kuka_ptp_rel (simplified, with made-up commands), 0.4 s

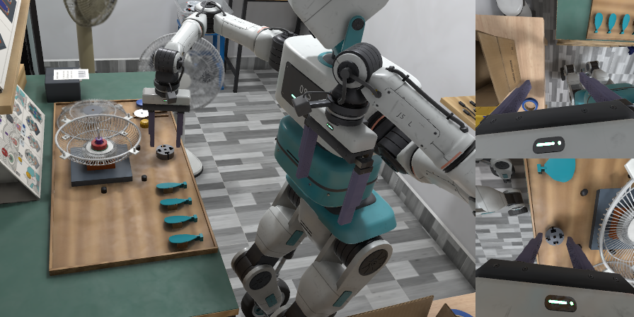R joints 92 73 -97 122 -92 85 160, 371 -318 57, 0 0 -100, 94 -35 0, 64. L joints 137 67 -93 123 130 -112 64, 281 279 307, 0 0 -100, 0 -100 0, 128. Torso joints 334. Base. Camera 788 803 865, -42 -70 -58, -89 45 10

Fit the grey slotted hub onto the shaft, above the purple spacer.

R: PTP_REL {A1 -0.55, A2 -0.44, A3 -4.39, A4 -0.65, A5 -2.69, A6 -4.15, A7 0.12}
L: PTP_REL {A1 0.00, A2 0.05, A3 0.00, A4 0.07, A5 0.00, A6 0.02, A7 0.02}
